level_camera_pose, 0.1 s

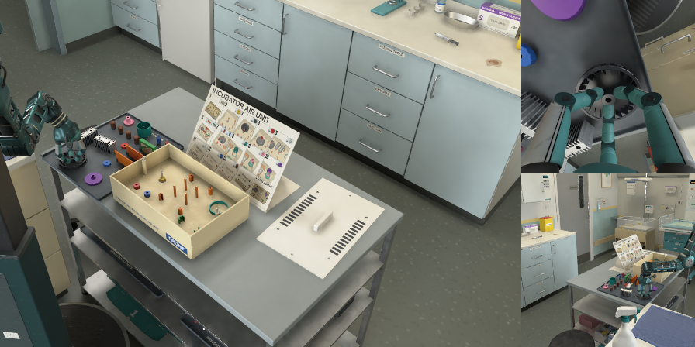R -645 1282 1576, 0 100 0, -99 0 12, 19, tips 0 -17 153, 16 9 152, -15 9 153. Base. Camera 1308, 3 65 76, 100 -4 0
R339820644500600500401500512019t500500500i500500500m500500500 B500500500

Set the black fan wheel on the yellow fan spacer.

R339819644500600500401500512003t500507496i491495496m510494494
